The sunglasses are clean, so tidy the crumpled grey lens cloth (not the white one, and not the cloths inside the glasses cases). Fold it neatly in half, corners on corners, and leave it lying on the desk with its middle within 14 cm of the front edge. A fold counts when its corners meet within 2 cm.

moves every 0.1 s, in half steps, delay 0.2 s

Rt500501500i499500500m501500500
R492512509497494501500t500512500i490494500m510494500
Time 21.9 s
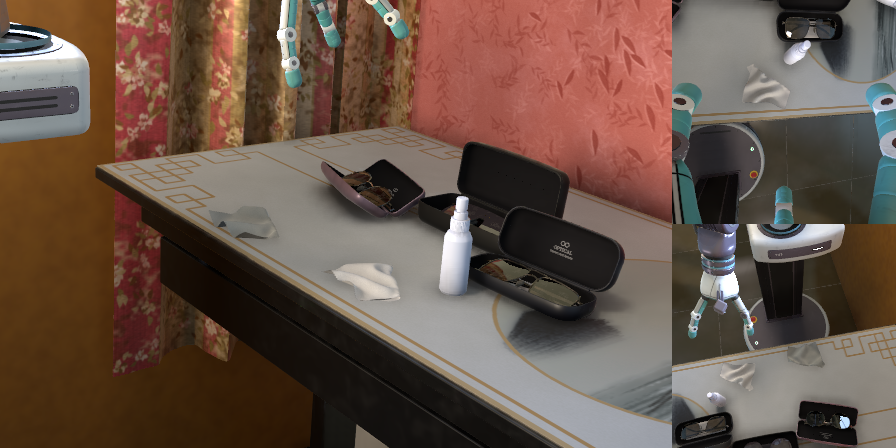C520 R507553520544590503512498401119t500431623i559534623m441534623e442460515

R480532526497484501500
R468552544495472501500t500511499i491495499m509495499
R459564555492464502500t500507499i491495499m509495499
R456570560492460502500t500506500i490494500m510494500
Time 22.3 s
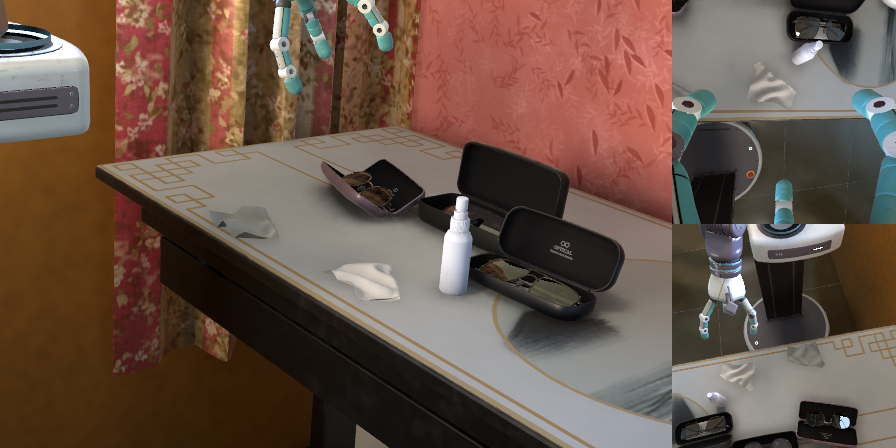C520 R504558523544590505519496402102t500442624i550529624m450529624e443461516

R454572563491460504500t500505500i489494500m511494500
R453572565492458507500t500505500i489494500m511494500
R453572565489456510500t500506500i490494500m510494500
R453570565489456510500t500508500i490494500m510494500
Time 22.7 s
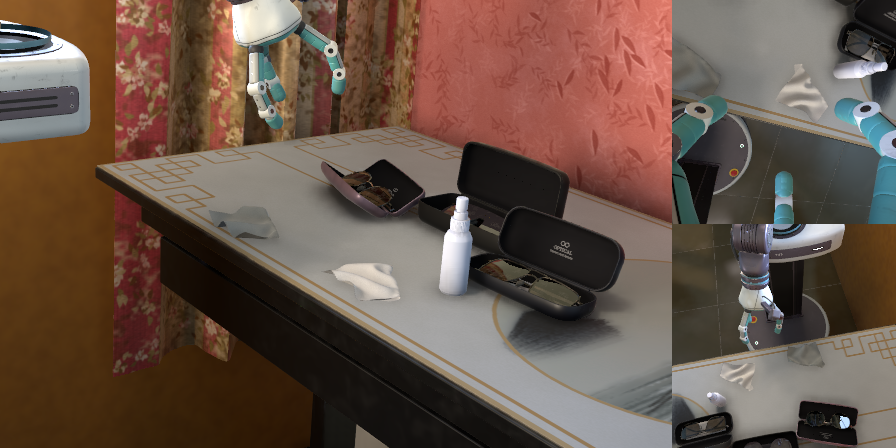C520 R494572535539591511547490412080t500450623i539523623m461523623e452465522

R453570565490456508500t500509500i490494500m510494500
R454568563493456505500t500509500i490494500m510494500
R456566560496456500500t500511500i496497500m504497500
R456564555498458496500t500512500i496498500m504498500
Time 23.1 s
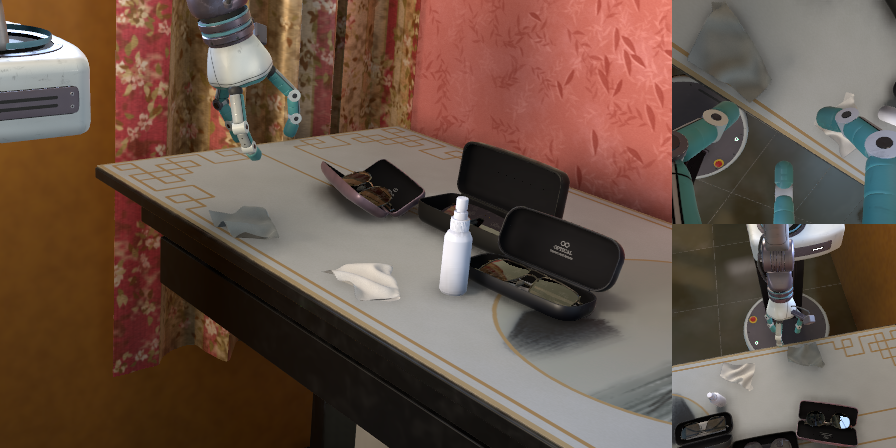C520 R484588547530594515573488433056t500459623i528516623m472516623e462475534

R457562554500460493500i499500500m501500500
R461554547501466494500t500503499i493496498m507496498
R469544537502472492500t500504500i499499500m501499500
R479526525503482495500t500505499i494496498m506496498
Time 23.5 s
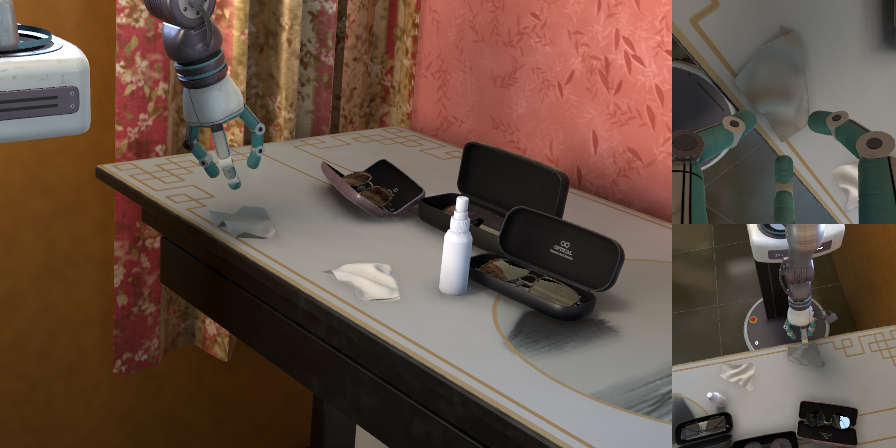C520 R476601558527594521589484457041t500471623i523513623m477513623e467489550

R488510512t500503501i502501501m498501501
hold
hold
hold
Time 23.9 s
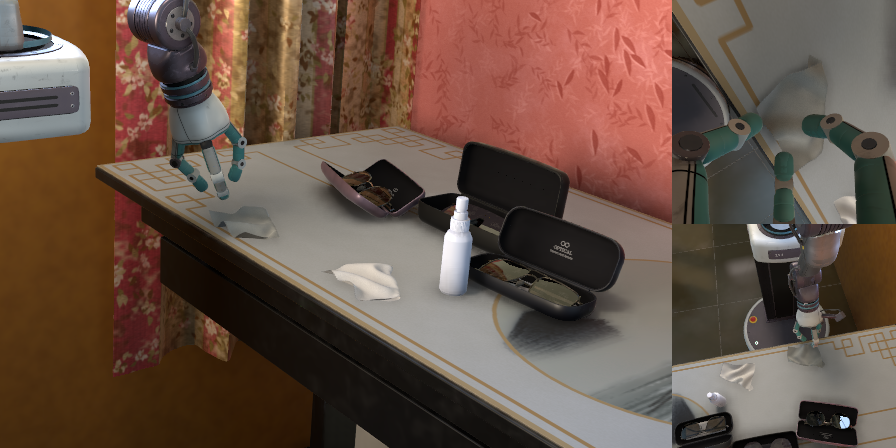C520 R472606563528593525592481467034t500475623i520511622m480511622e466497557

hold
hold
R502500497
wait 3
R500500500500498500500
R501502503
R500504504500498500500
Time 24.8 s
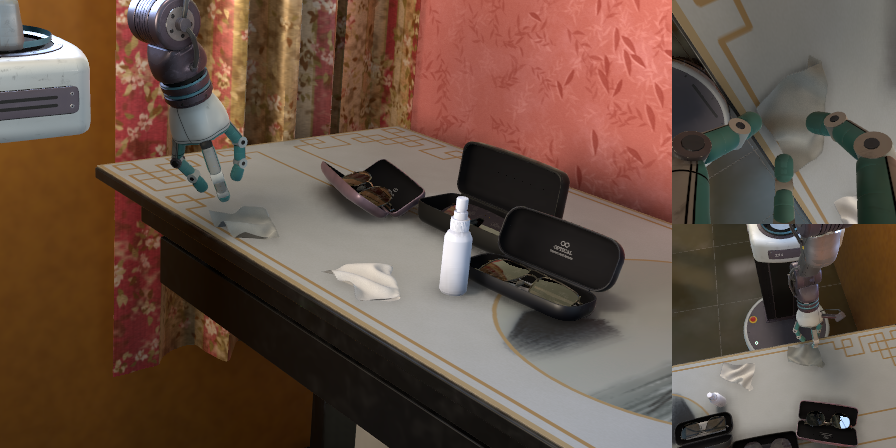C520 R472606563528593525592481467037t500475624i522513623m478513623e466497558

R500506507500496500500
R499506509
R500504507
R499504506500498500500
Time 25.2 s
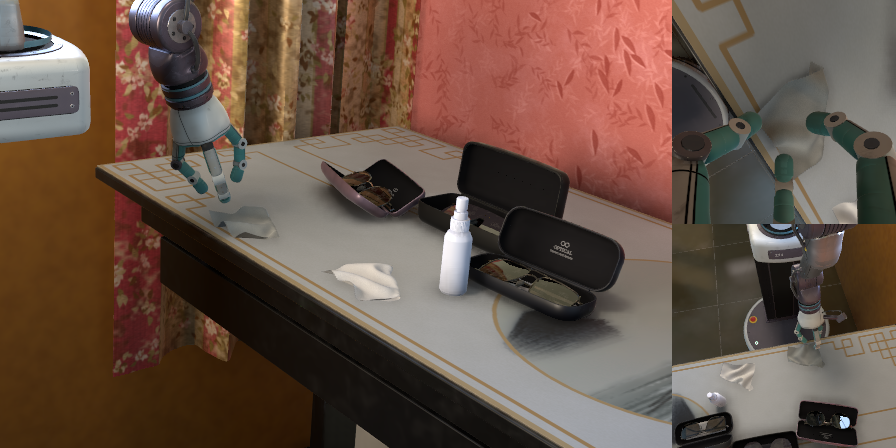C520 R472607565527593525593481469037t500475624i522513623m478513623e466498558

R500506507500496500500
R500506507
R500504507501498498500
R499504506
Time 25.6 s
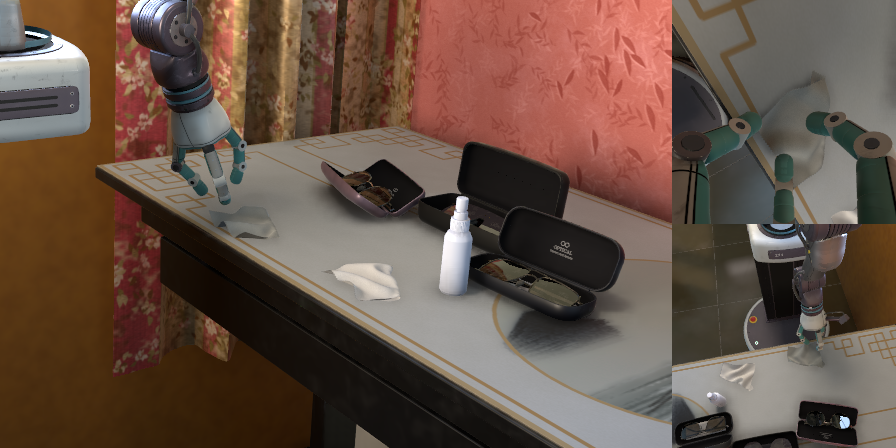C520 R472608567527593526594481471037t500475624i522513623m478513623e465499560

R500506507500498500500
R500508507500498500500
R500508504500498500500
R499510502
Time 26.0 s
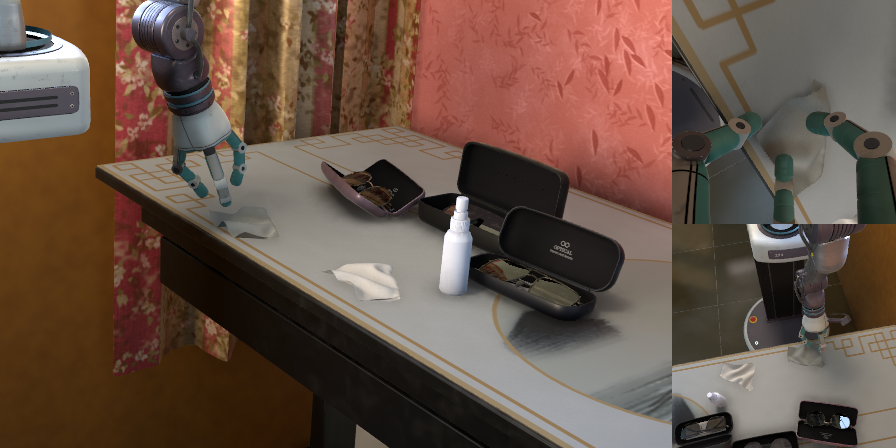C520 R472610568526593526594481472037t500475624i522513623m478513623e465500561

R498510499
R499510497
R501510498
R501510498
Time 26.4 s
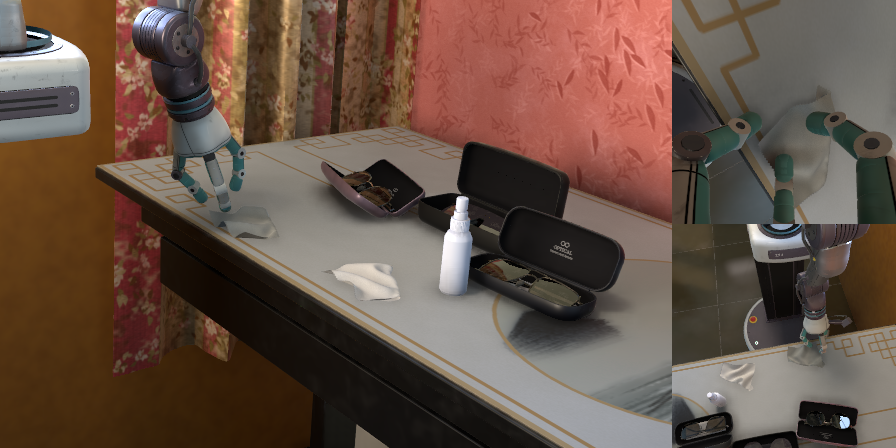C520 R472612569526593527594481473037t500475624i522513623m478513623e465503562

R501510498
R499510497
R500510496
R501510498
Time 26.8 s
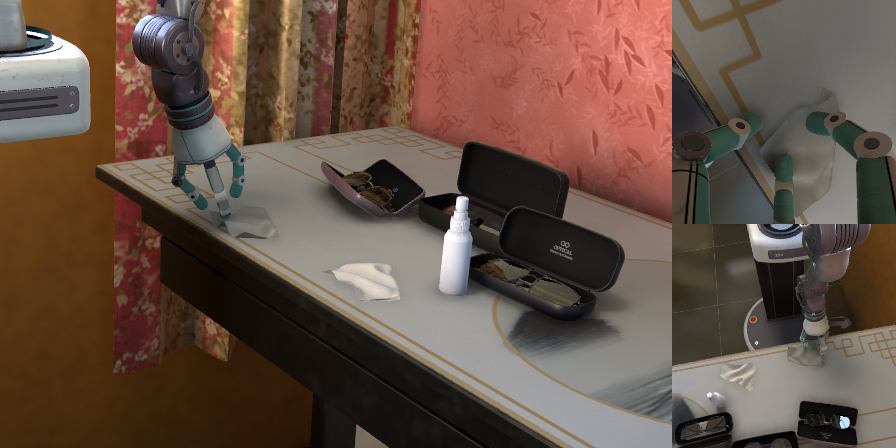C520 R472614569526593527594481473037t500475624i522513623m478513623e466505563

R501510498
R499510497
R499510497
R501498498t500499500
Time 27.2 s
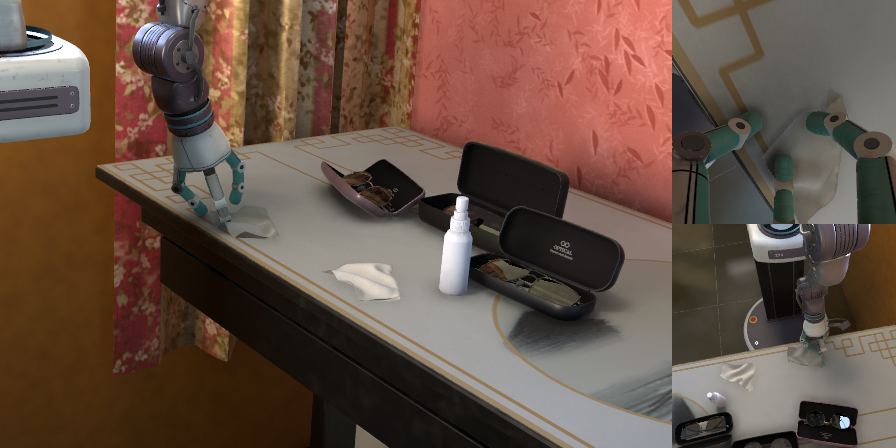C520 R472617569526593527594481473037t500475624i522513623m478513623e466508563

hold
hold
R502500497
hold
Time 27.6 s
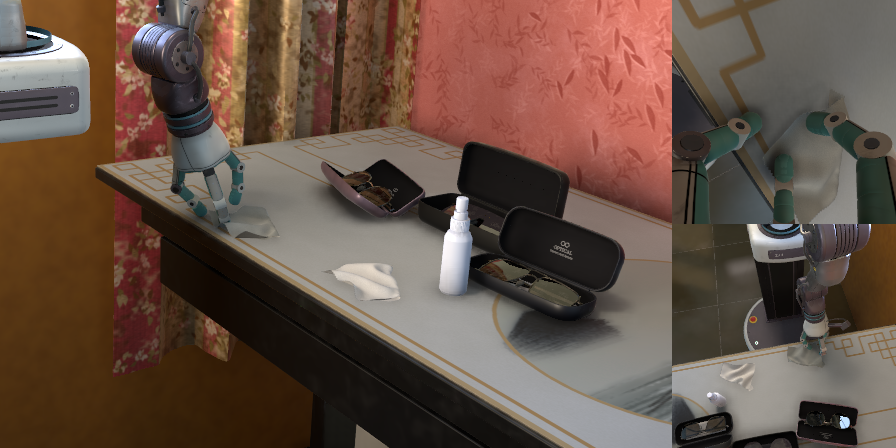C520 R472617569526593527594481473038t500474623i522513623m478513623e466508564

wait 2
R499498497t500505500i495497500m505497500
hold
R500500496t500505500
R499500495t500505500i495497500m505497500
R499500495t500505500i495497500m505497500
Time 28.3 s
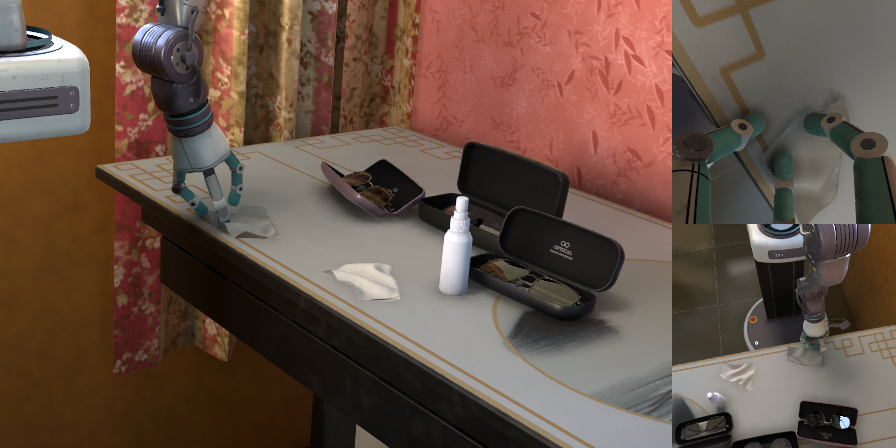C520 R472617569526593527594481473031t500478623i519511623m481511623e466508564

R498500496t500505500i495497500m505497500
R498502496t500505500i495497500m505497500
R498502496t500505500i495497500m505497500
R499502495t500505500i495497500m505497500
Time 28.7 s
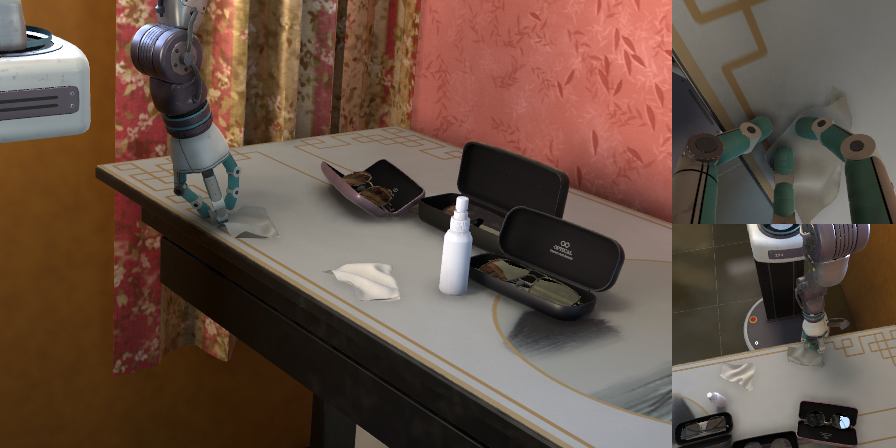C520 R471617569526593527594481473019t500483623i514508623m486508623e466508564

R499500495t500505500i495497500m505497500
R499500495t500505500i495497500m505497500
R498500496t500505500i495497500m505497500
R498502496t500505499i494497499m506497499
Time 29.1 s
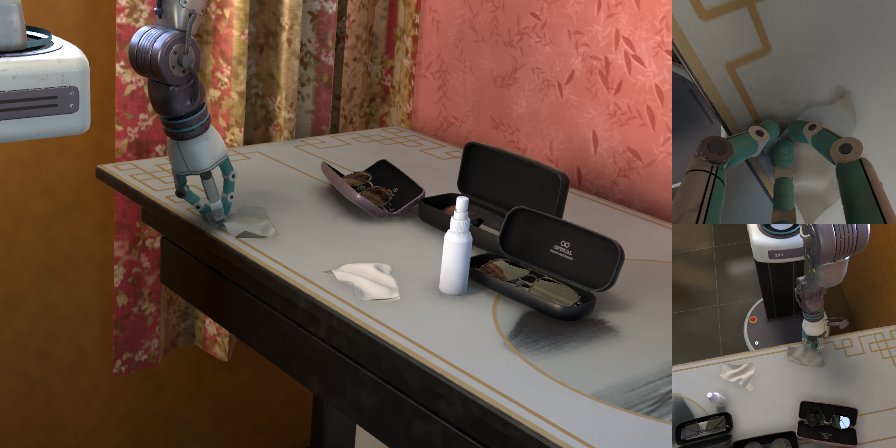C520 R471617568526593527594481473007t500489623i509505624m491505624e467509564

R498502496t500506500i493496501m507496501
Rt500507499i493496501m508496501
Rt500508496i490494495m510494495
R499504497t500515491i481489488m518490488
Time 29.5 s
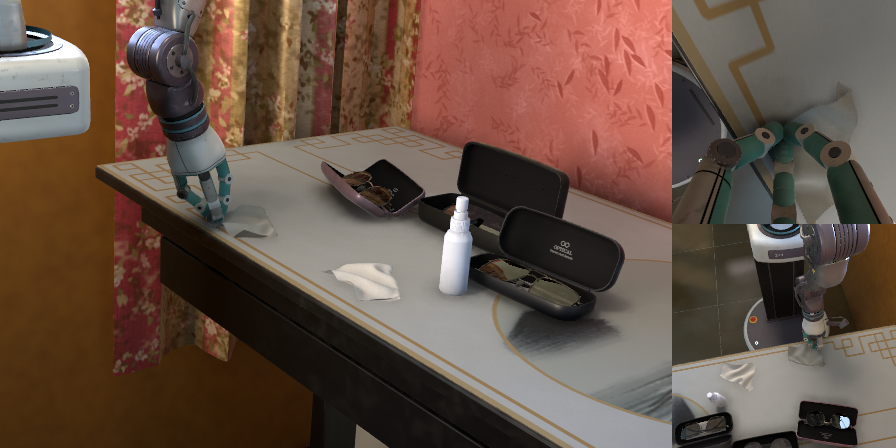C520 R471617568526593527594481473000t500492624i505503625m495503625e467509564

Rt500520488i474485483m524486483
hold
Rm523487484
hold
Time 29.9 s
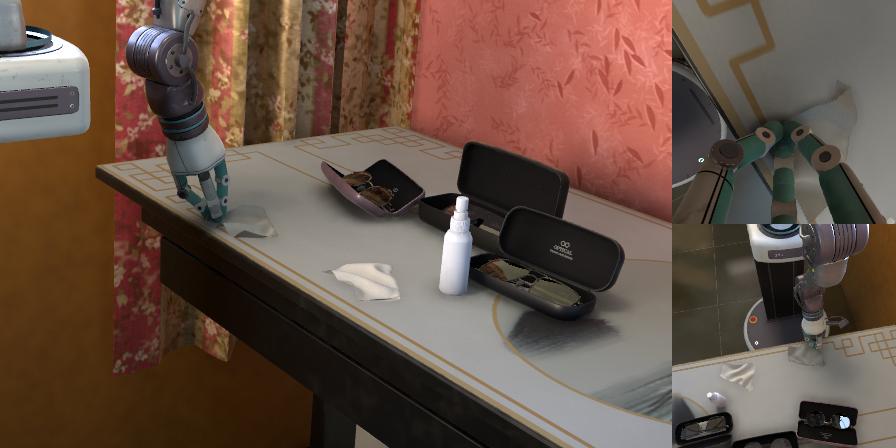C520 R471617567526593527594481473000t500492625i504503627m497502626e467509564

hold
hold
R498496499e501498503
R499484497e501484503
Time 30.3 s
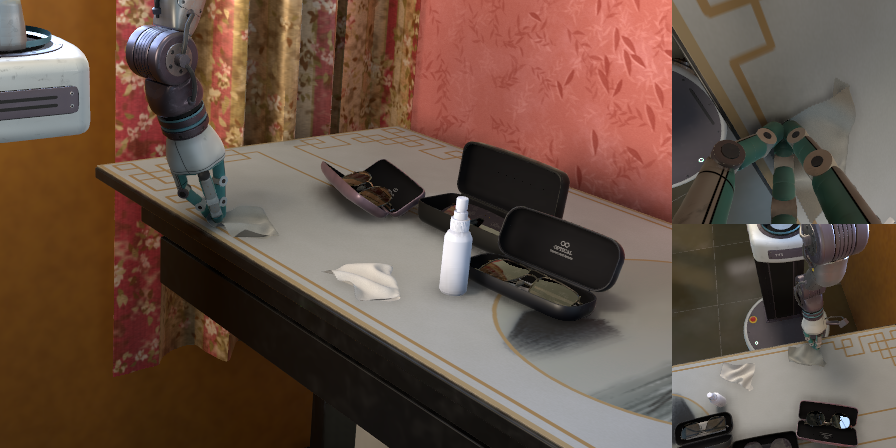C520 R470617567527593527594481473000t500493625i504502628m497502627e467509564

R501468498t500517491i478487485m521488486e500468500
R501454498t500513494i483490490m515491491e498454499
R501444498t500511494i485491491m514492492e497442498
R499448497e498448499
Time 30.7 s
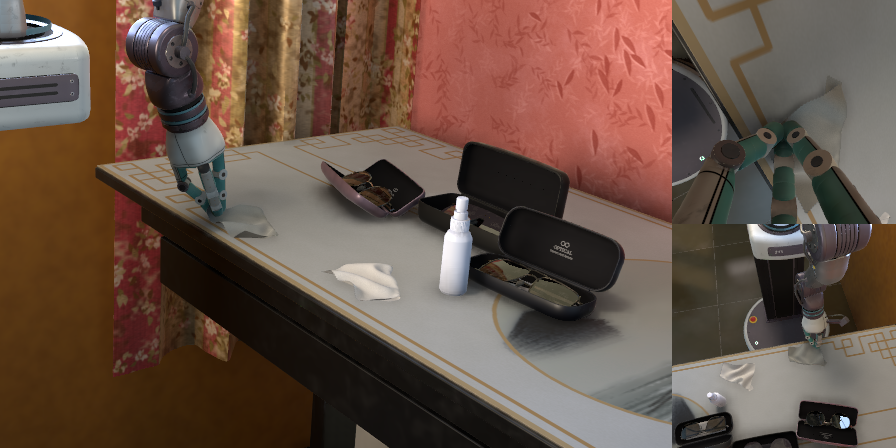C520 R470614567526593527594481473000t500493625i504502628m497502627e467506564

R501456498e500456500
R501458498e500460500
R501458498e500458500
R499458497e500458500
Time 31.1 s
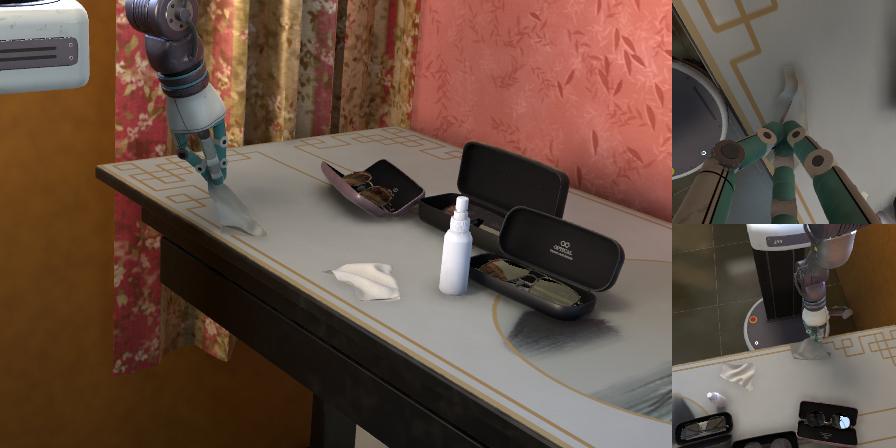C520 R470603567526593527594481473000t500493625i504502628m496502627e466495563

R499458497e500460500
R501458498e500458500
R501460498e502462501
R502458497e502460501
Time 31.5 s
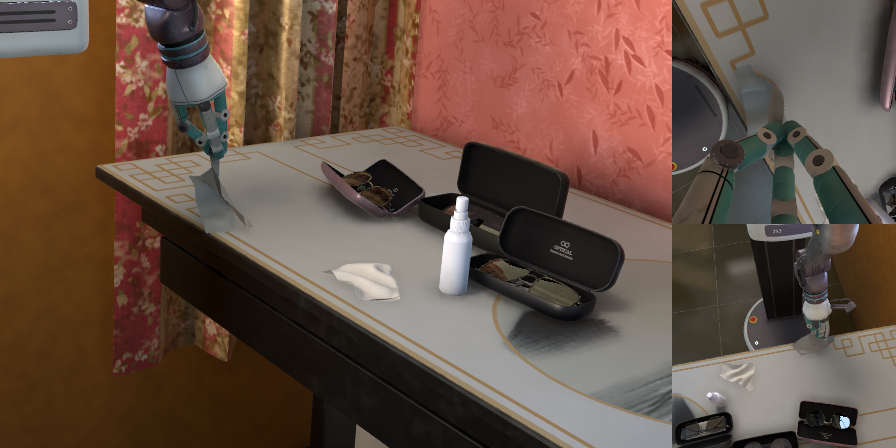C520 R470594567526593527594481473000t500493625i504502628m496502627e466486563

R500458496e502460501
R499464497e502466501
R501476498e501478503
hold
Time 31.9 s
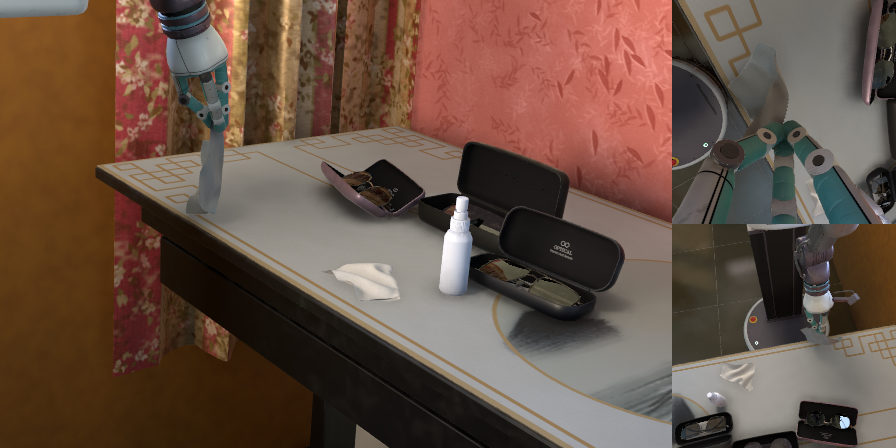C520 R470585567526593527594481473000t500493625i504502628m496502627e467477564

hold
hold
hold
hold
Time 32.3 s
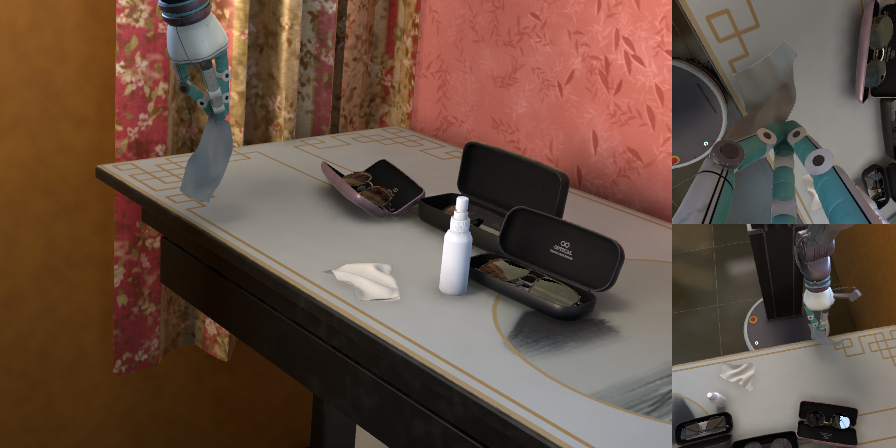C520 R470582568526593527594481473000t500493625i504502628m496502627e467474564

hold
hold
hold
hold
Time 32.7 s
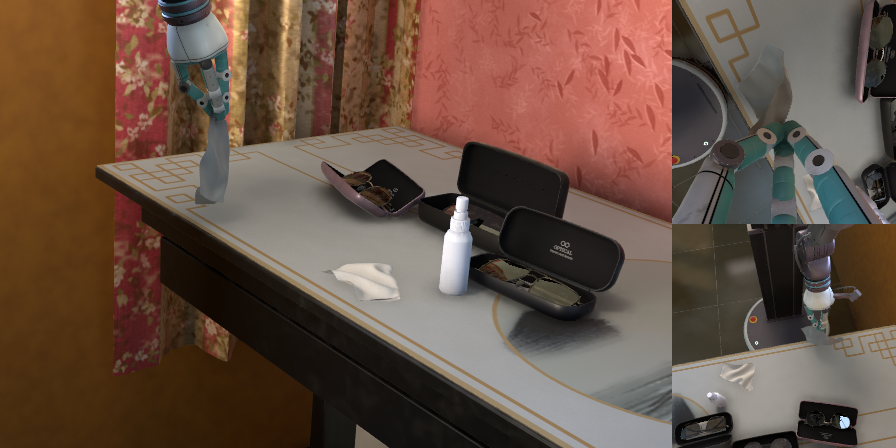C520 R470582568526593527594481473000t500493625i504502628m496502627e467474564

hold
R501496498502502501500
R502484508505512503500
R503474523512528507500
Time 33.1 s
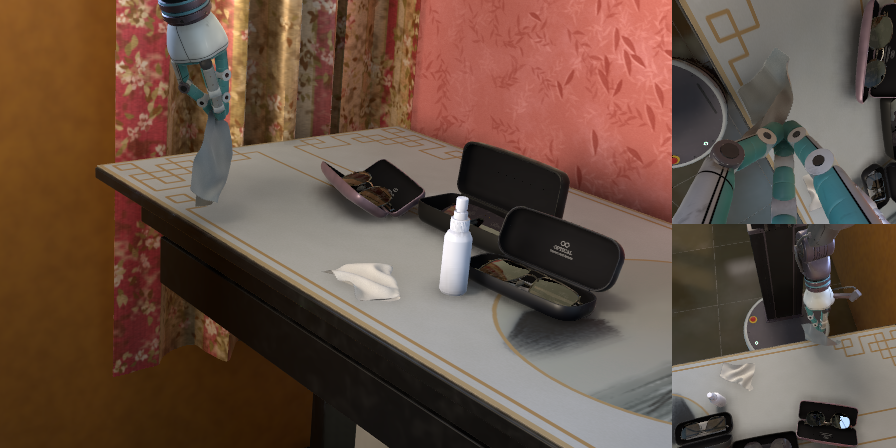C520 R470582568526593527594481473000t500493625i504502628m496502627e467474564

R506472541520548514500t500511495
R508476553526562520500
R511486560531570523500t500512495i484491491m515491491
R511496560533572524500t500513493i482490489m517490489
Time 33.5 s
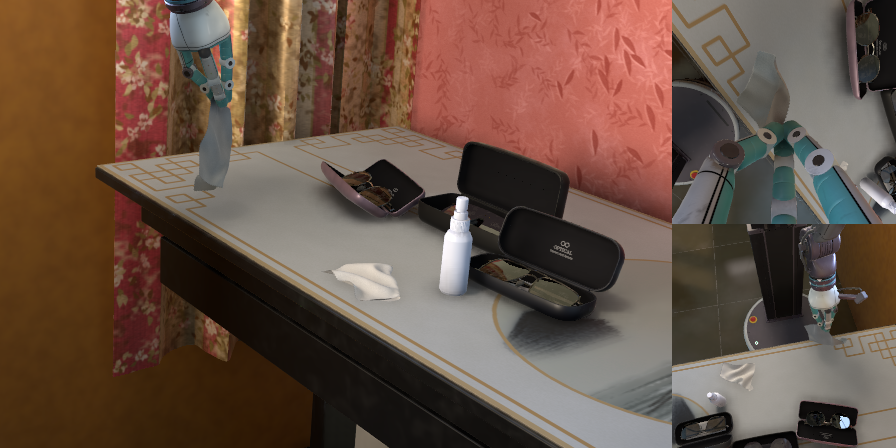C520 R471578573526592529588489453000t500493625i504502628m496502627e464469564

R510502559532572525500t500514493i480489488m519489488
R509502556529568526500t500515492i478488486m521488486
R508500549526558522500t500517491i477487484m523487484
R507500539521548519500t500518489i475486482m525486482
